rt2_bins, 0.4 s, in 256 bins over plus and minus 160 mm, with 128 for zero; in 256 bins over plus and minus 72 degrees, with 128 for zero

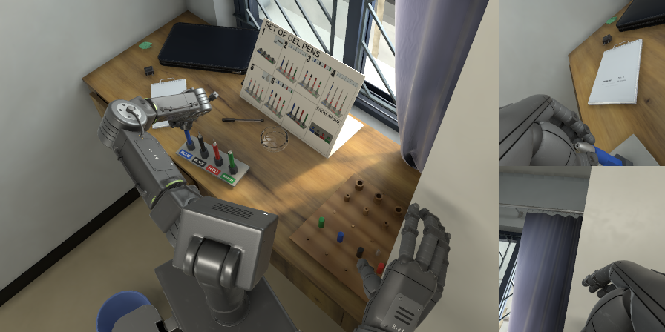R 236 -119 1640, 53 74 -42, 65 -3 76, 81, tips 13 -10 103, 18 89 104, 3 90 105, -11 90 102, -24 88 86. L 225 721 1007, 0 0 -100, 44 -90 0, 7, tips 13 -28 104, 20 -47 105, 5 -48 106, -9 -34 53, -18 -33 48. Base. Camera 5 -276 2165, 22 53 -82, 87 -49 -8

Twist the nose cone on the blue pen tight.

0 128 128 128 128 128 128 0 128 128 128 128 128 128 128 128 128 128 128 128 128 128 128 127 128 128 128 128 59 255 128 128 128 128 128 128 128 128 128 128 128 128 128 128 127 128 128 128
